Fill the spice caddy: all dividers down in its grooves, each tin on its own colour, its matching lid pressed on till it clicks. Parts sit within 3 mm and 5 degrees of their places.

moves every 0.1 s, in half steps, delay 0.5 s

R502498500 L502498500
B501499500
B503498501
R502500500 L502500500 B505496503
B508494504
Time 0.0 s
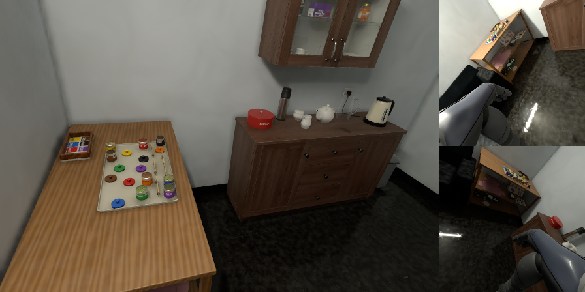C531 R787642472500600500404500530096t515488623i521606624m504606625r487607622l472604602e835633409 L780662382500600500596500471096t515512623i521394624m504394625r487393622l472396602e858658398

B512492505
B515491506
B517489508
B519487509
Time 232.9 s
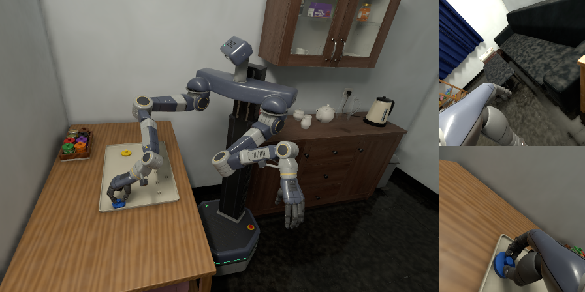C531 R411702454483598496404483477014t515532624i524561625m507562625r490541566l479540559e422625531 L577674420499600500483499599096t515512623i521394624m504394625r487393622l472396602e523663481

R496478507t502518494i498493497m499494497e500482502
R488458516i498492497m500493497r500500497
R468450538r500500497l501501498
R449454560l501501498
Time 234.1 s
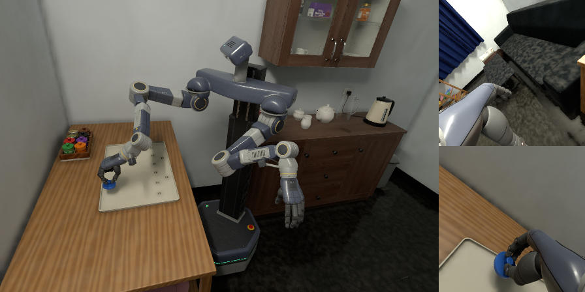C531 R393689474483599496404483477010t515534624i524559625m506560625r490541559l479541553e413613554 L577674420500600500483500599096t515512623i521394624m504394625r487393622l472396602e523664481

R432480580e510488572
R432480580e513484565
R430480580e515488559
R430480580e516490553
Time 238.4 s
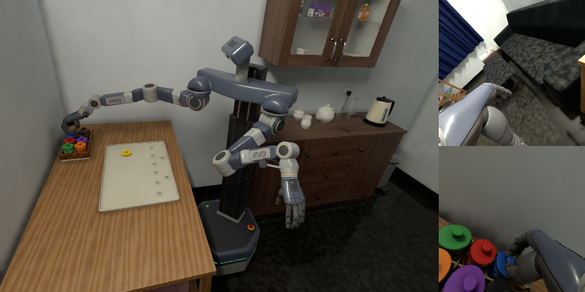C531 R308688566482598496404482477009t514537623i524559625m506562625r490543556l478542551e415631600 L577674420499600501483499599096t515512623i521394624m504394625r487393622l472396602e523664482

R504494501
R504492501
R504492501
R506494499
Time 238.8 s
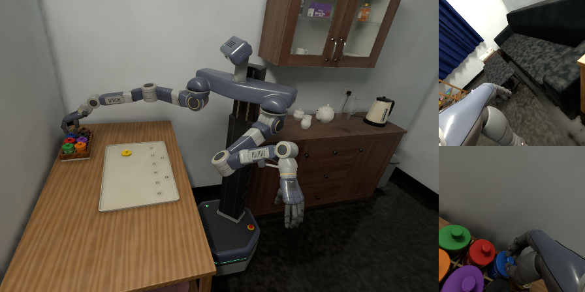C531 R308688566483598496404482477009t515536623i524559625m506561625r490543556l478542551e415631600 L577674420500600500483500599096t515512623i521394624m504394625r487393622l472396602e523663481

R506498499
R504502501
hold
hold
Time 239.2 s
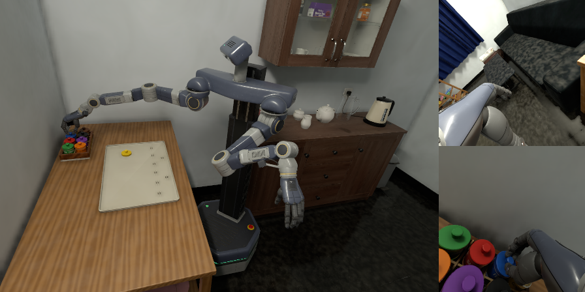C531 R308687566483598496404483477009t514536623i524559625m506561625r490543556l478542551e415630601 L577674420500600500483500599096t515512623i521394624m504394625r487393622l472396602e523663481

hold
R502500500t501507498i499496499m500496499
Rt500499500i500499500m500499500
R504500501t500498500i500502500m500501500
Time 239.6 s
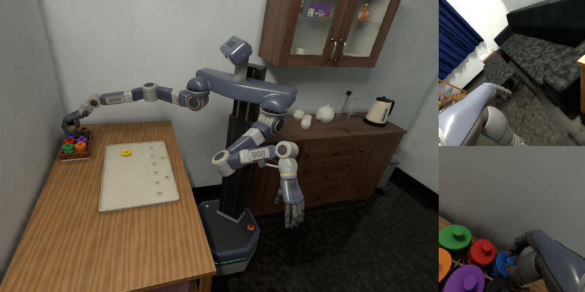C531 R309687566483598496404482477009t514536623i524559625m506561625r490543556l478542551e415630601 L577674420500600500483500599096t515512623i521394624m504394625r487393622l472396602e523663481

R504498501t500497500i500503500m500503500
R504494501t500497500i500504500m500504500
R504486501t500492501i500509500m500508500r500499502l500499501
R506470499t500492501i500509500r500498504l500499504
R517456498500504500500i500506500m500504500r500499503l500499503
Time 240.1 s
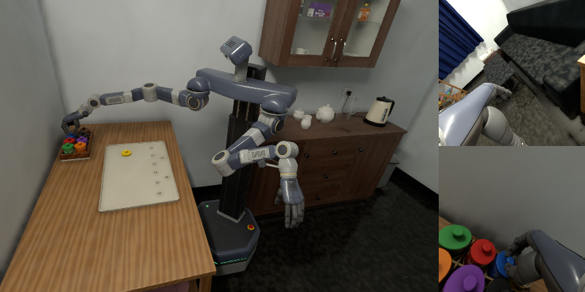C531 R309687566483598496404482477011t514535623i524559626m506562625r490543556l478542551e415630601 L577674420500600500483500599096t515512623i521394624m504394625r487393622l472396602e523663481

R545458492500510500500t501496500r500499506l501499505e516442535
R573472487500516500500m500499500l501499504
R594492485498522500500r500499505l501499504
R605504484498524500500r500500502
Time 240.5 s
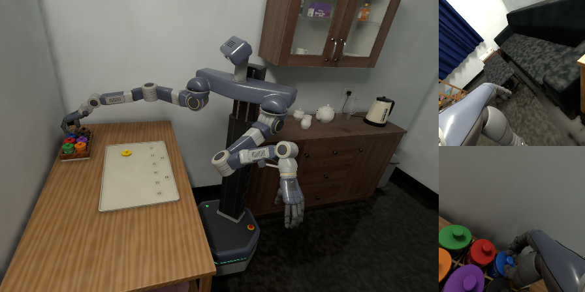C531 R309686566483598496404482477023t514530624i524566625m506568625r490542557l478541552e416629602 L577674420500600500483500599096t515512623i521394624m504394625r487393622l472396602e523663481

R607512482500524498500r500500502l500500502
R605516482500526498500e519468515
R601518481498526500500e512480509
R601520481498524500500e507492506
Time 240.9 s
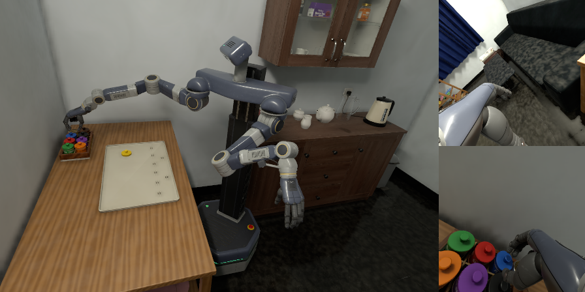C531 R320679564482598498403482486031t515525624i524570625m506570625r490541563l479539557e421614611 L577674420500600500483500599096t515512623i521394624m504394625r487393622l472396602e523664481

R603522481500524498500e500502500
R603522481500524498500e493508494
R601524481500524498500e487512487
R601524481500524498500e480516479
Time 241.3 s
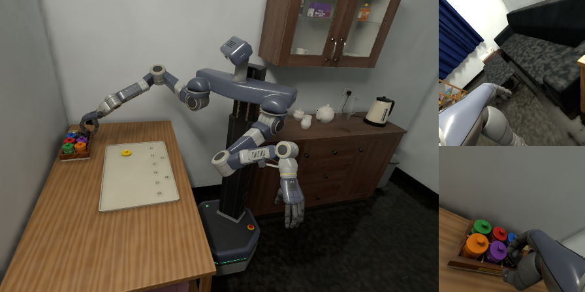C531 R343682561482598501402482505031t515524624i524570625m506570625r490541566l479539560e426606616 L577674420500600500483500599096t515512623i521394624m504394625r487393622l472396602e523663481

R597524480500524498500e475524476
R589524482500522500500e472528471
R569526488500516500500
R545524492500510498500
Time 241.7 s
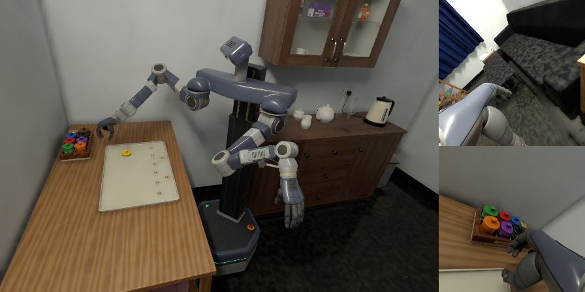C531 R362687558483598503404482520031t515524624i524570625m506570625r490541566l478539560e427607616 L577674420500600500483500599096t515512623i521394624m504394625r487393622l472396602e523664481

R524516495
hold
hold
hold
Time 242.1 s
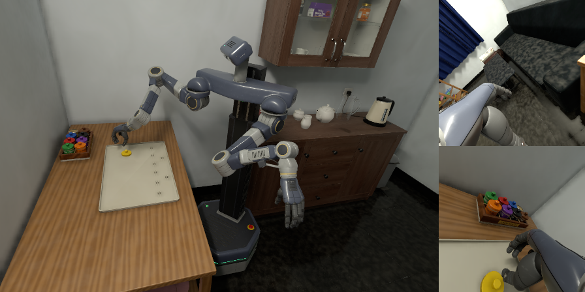C531 R384693554483598506409482538031t515524624i524570625m506570625r490541566l479539560e421613611 L577674420500600500483500599096t515512623i521394624m504394625r487393622l472396602e523664481

R500512500502502500500t500504500i499495500m500495500
R500526500
R500528500i500495500m500495500
R502522500t500503501i500495500m500495500
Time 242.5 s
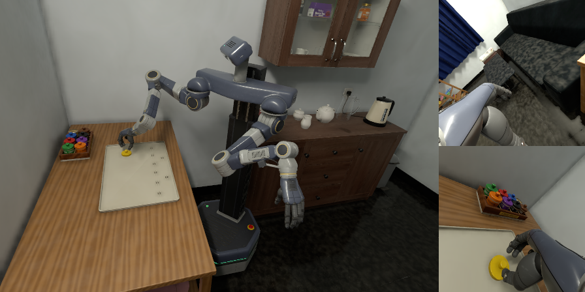C531 R388696553484599506410483540031t515524624i524570625m506570625r490541566l479539560e420615609 L577674420500600500483500599096t515512623i521394624m504394625r487393622l472396602e523664481

R504512501i500495500m500495500
Rt500503500i500494500m500495500e497498495
Rt500506500i500494500m500499500
Ri500494500
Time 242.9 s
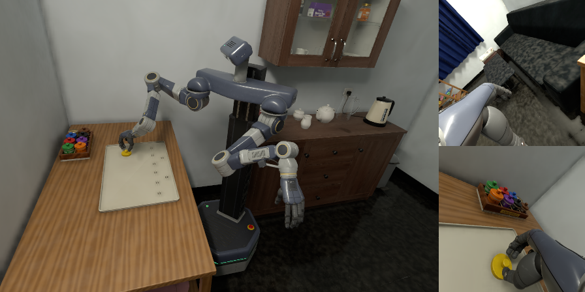C531 R388700553484598508410483541022t515528624i523565625m506565625r490541566l479539560e419618608 L577674420500600500483500599096t515512623i521394624m504394625r487393622l472396602e523664481

Rt499500500
Rt501506498i499496498m500496498r500500499l500500499
Rt502512496i498494497m500492497r500500497l501500497
R500496502t503516495i498494497m499492497
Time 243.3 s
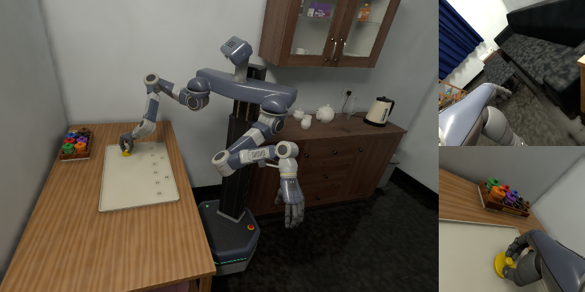C531 R388702553484599507410483541014t515531625i524559626m506560626r490541566l479539560e418619607 L577674420500600500483500599096t515512623i521394624m504394625r487393622l472396602e523663481

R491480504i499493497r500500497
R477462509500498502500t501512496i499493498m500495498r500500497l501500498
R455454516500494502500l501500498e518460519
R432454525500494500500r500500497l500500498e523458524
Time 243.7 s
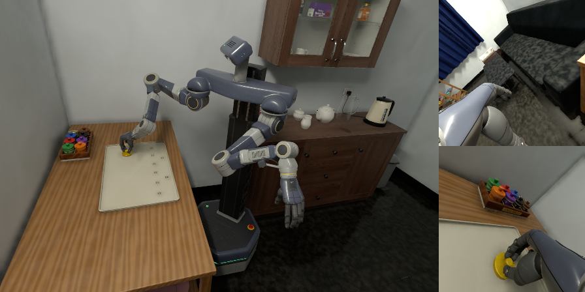C531 R388702553484599507410483541011t515532624i524558625m506559625r490541565l478539559e418619607 L577674420500600500483500599096t515512623i521394624m504394625r487393622l472396602e523663481

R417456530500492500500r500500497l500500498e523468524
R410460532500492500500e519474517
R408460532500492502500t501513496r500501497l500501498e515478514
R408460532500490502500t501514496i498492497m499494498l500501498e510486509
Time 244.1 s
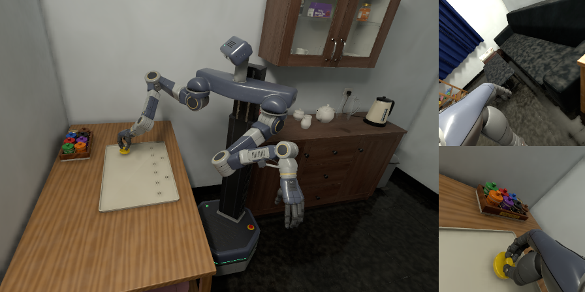C531 R382696555484598507410482539010t515533624i524557625m506558625r490540561l479539556e421614610 L577674420500600500483500599096t515512623i521394624m504394625r487393622l472396602e523663481

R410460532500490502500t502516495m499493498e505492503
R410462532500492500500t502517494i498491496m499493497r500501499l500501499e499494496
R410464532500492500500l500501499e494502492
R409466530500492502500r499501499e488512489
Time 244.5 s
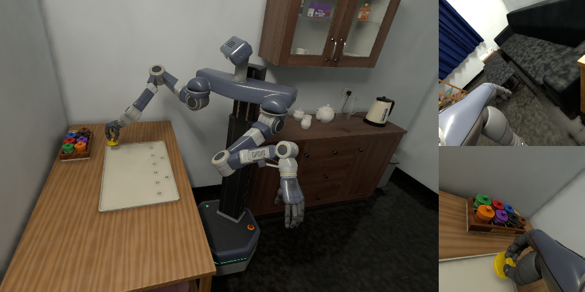C531 R363687562484598506408483534010t515533624i524557626m507558625r490540558l479540553e425607614 L577674420500600500483500599096t515512623i521394624m504394625r487393622l472396602e523664481

R408474534500492502500e483520484
R406484533500490502500e477528476
R404492533500490502500e469540466
R404498533500492502500e464550454
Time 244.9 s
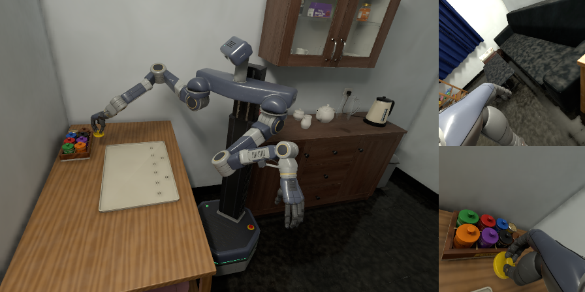C531 R342679568484599505405483528009t515533624i524557625m506558625r490542557l478541552e425606614 L577674420500600500483500599096t515512623i521394624m504394625r487393622l472396602e523663481

R413512531500492500500e462560444
R426528526500492500500t501516495r500501500e468564437
R457540517
R484540506501498502500
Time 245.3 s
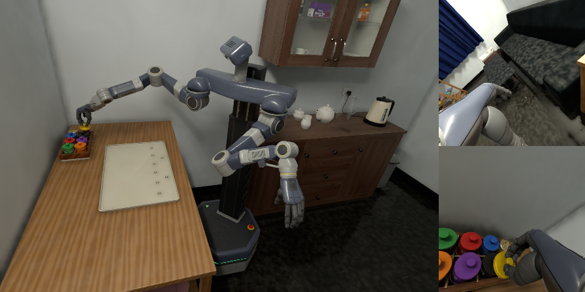C531 R320675575483598504404483521009t516534624i524557625m506558625r490542556l478541551e420612609 L577674420500600500483500599096t515512623i521394624m504394625r487393622l472396602e523664481

R498524500
hold
hold
hold
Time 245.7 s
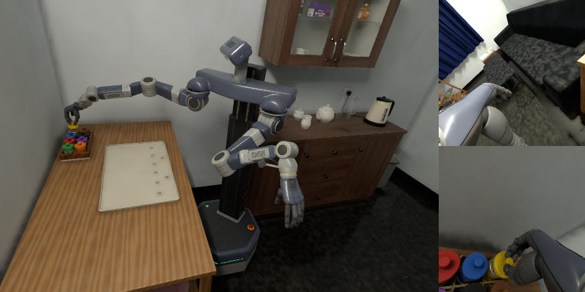C531 R304680580484599503403483517009t516533624i524557625m506558625r490543556l478541551e414624597 L577674420500600500483499599096t515512623i521394624m504394625r487393622l472396602e523664481

hold
R504498501
R504504501
R504512501
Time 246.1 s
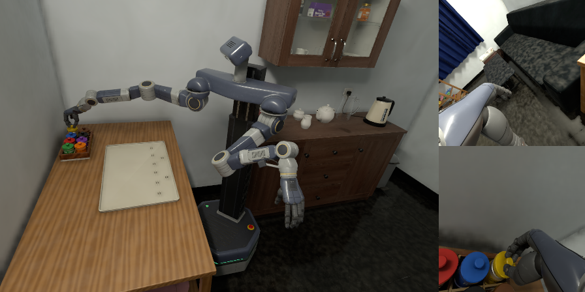C531 R303683580482598503403482516009t515533624i524557625m506558625r490543556l478541551e413626596 L577674420500600500483500599096t515512623i521394624m504394625r487393622l472396602e523664481

R502520499
R502524499
R502526500
R504532501t500515495i498490497m500492497
R504538501
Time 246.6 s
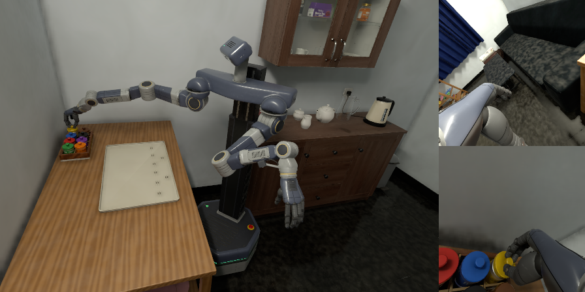C531 R303684580483598503403482516009t515533624i524557625m506558625r490543556l478541551e413627596 L577674420500600500483500599096t515512623i521394624m504394625r487393622l472396602e523664481

Rt501515495i498491497
R502526500
R501510502
R501500502
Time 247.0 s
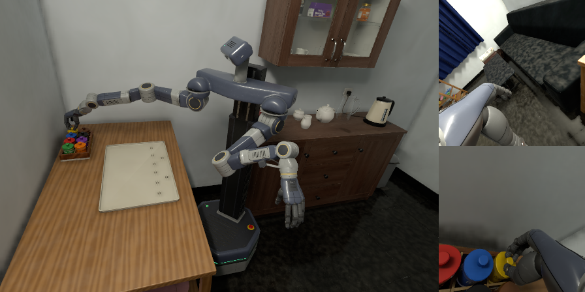C531 R303687580481598503403481516009t515535624i524558625m506559625r490543556l478541551e413630595 L578674420499600500483499599096t515512623i521394624m504394625r487393622l472396602e523664481

R504500501
hold
hold
hold
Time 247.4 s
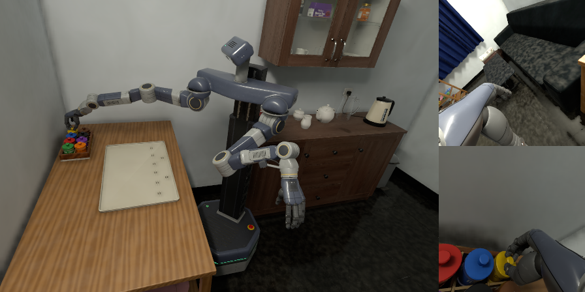C531 R303688580482598503403482516009t515535623i524559626m506559625r490543556l478541551e413630595 L577674420499600501483499599096t515512623i521394624m504394625r487393622l472396602e523664481

R504502501t501508498i499495499m500496499
Rt500499500i500499500m500499500
Rt500498500i500501500m500501500
Rt500497500i500503500m500503500
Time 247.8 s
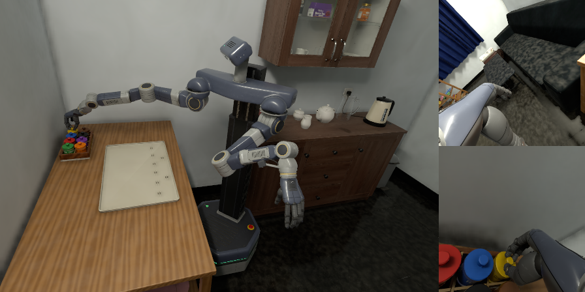C531 R303687580482598503403482516009t515535624i524559626m506559625r490543556l478541551e413629596 L577674420500600500483500599096t515512623i521394624m504394625r487393622l472396602e523664481

R504498501t500497500i500504500m500504500
R504490499499500498500t500491500i500510499m500509499r500499502l500499501
R506476493499498498500t499488500m500508499r500498504l500499504
R509462480500494498500t499493501r500499503l500499503e498476500
R517462455499488496500i500502500r500499506l501499506e500474498
R526472432498482491500l501499504e499478494
R530484417498478489500t500501500r500499505l501499504
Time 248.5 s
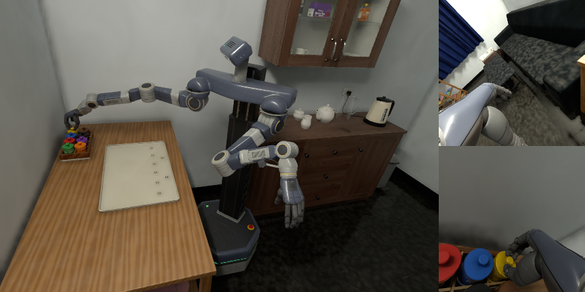C531 R303687580483598503403483516016t516532624i524563626m506563626r490543556l478541551e413629596 L577674420500600500483500599096t515512623i521394624m504394625r487393622l472396602e523664481

R530492410500476490500m501500501r500500502
R530494408500476490500r500500502
R531494411500476490500l500500501
R532496415500476490500
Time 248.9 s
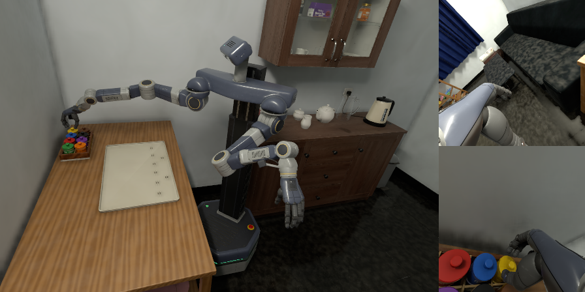C531 R307680571487599501401487508032t515523625i524570625m506570625r490541563l478539557e413624596 L577674420500600500483500599096t515512623i521394624m504394625r487393622l472396602e523663481

R529500423500480492500
R520506443499486494500e493504468
R515512464499490496500e493502476
R508506483
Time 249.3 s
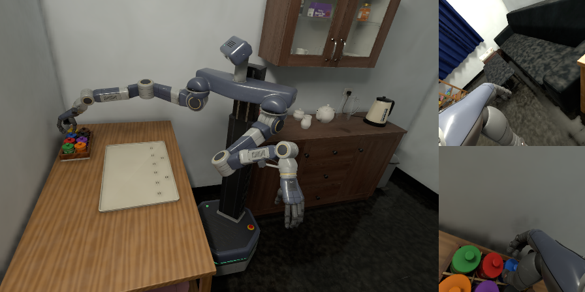C531 R313679551495600500401495490031t515524624i524570625m507570626r490540566l479539559e412623591 L577674420500600500483500599096t515512623i521394624m504394625r487393622l472396602e523663481

R505500497500498500500
hold
hold
R502510500t500504500i500496500m500495500
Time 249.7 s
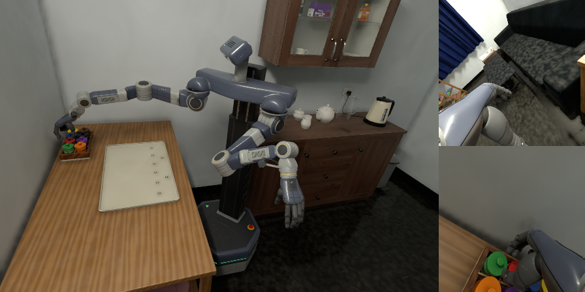C531 R318681538500600500402500478031t515524624i524570625m507570626r490541566l478539560e411623585 L577674420500600500483499599096t515512623i521394624m504394625r487393622l472396602e523663481

R502524500t500505500i500495500m500494500
R504528501t500505500m500494499
R504522501t500505500i500495500m500494499
Rt500504500i500495500m500494500
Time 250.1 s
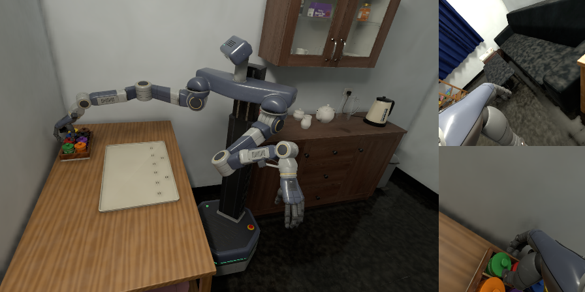C531 R318681537500600500403500477031t515524624i524570625m507570626r490541566l478539560e411623585 L577674420500600500483500599096t515512623i521394624m504394625r487393622l472396602e523663482

R504500501t500504500i500495500
R504498501t500504500i500495500m500501500
Rt500505500i500495500
Rt500499500i500495500
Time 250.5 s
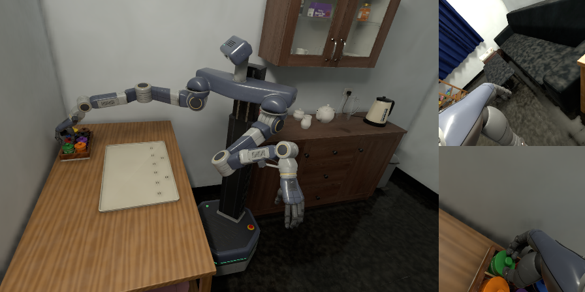C531 R318687537500600500403500477020t515529624i524565625m507563625r490541566l478539560e411626585 L577674420500600500483500599096t515512623i521394624m504394625r487393622l472396602e523663482

Rt500504498i499498499m499497499
Rt501511496i498496498m499493498r500500498l501500498
R504500501t502517494i498494497m499491497r500500497
Rt502515496l501501497
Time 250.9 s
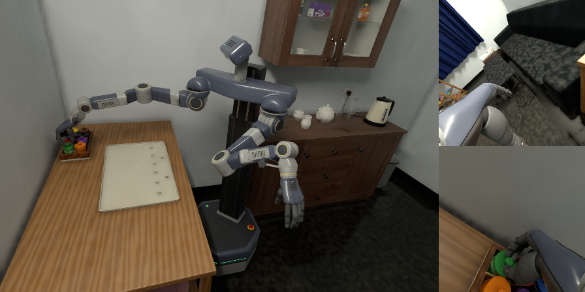C531 R318687538500600500403500477013t515532625i524560626m507561625r490541566l478539560e411627585 L577674420500600500483500599096t515512623i521394624m504394625r487393622l472396602e523663482

Rt501512497i499494498m500496498r500500497
Rt501511497r500500497l501500497
Rl500500498
Rr500500497l500500498
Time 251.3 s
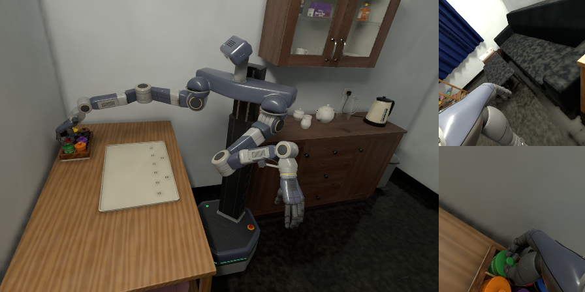C531 R318687537500600500403500477010t515534624i523559625m506559625r490541564l479539558e411627585 L577674420500600500483500599096t515512623i521394624m504394625r487393622l472396602e523663482

Rl500500498
R501500502
Rr500501497l500501498
Rt501512496m500495498
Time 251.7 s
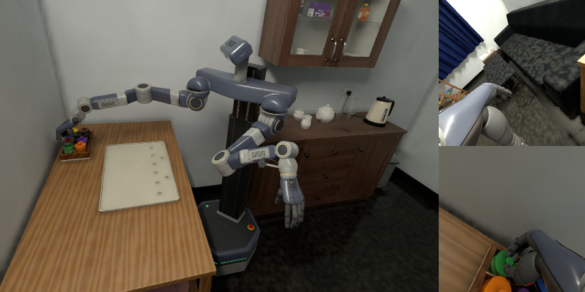C531 R318687537500600500403500477010t515534624i524559625m506559624r490540560l479540555e411627585 L577674420500600500483500599096t515512623i521394624m504394625r487393622l472396602e523663482

Rt501511496l500501498
R504500501t501513496m500494498r500501499l500501499
Rt502514496i499493498l500501499
R504498501t502516495i499492497m500493497r500501499
R502494500r499501499
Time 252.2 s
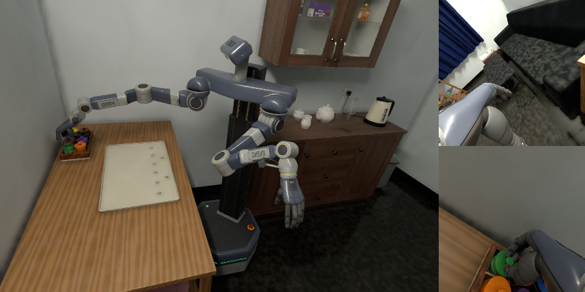C531 R318688538500600500403500477010t515534624i524559625m506559624r490541557l478541552e411627585 L577674420500600500483500599096t515512623i521394624m504394625r487393622l472396602e523663482

R502492500
R500494500t501510497i498494498m499495498
R502496500r500501500
R502500500
R502502500m500495498
hold
R504500501
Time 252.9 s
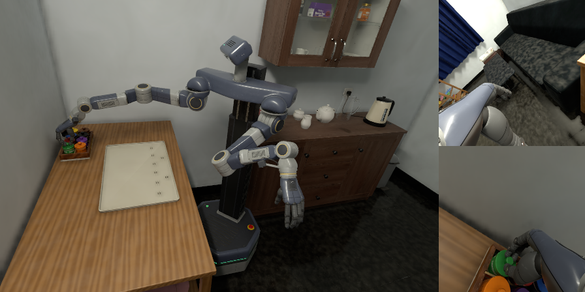C531 R318687538500600500403500477010t515535624i524559625m506559625r490543556l478542551e411627585 L577674420500600500483500599096t515512623i521394624m504394625r487393622l472396602e523663482

hold
Rt501512496
R504498501t501514495i499492497m500493497
R502494500t501516495
